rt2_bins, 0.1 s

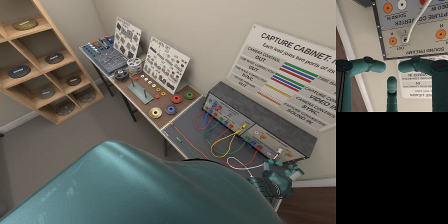R 503 -272 1042, 97 -20 -14, 25 74 62, 26, tips 0 -21 136, 18 11 136, -18 10 136. Base. Camera 81 48 1614, 40 37 -84, 68 -73 0

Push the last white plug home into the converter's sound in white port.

0 123 124 131 155 111 111 211 128 128 128 128 128 128 128 128 128 128 128 128
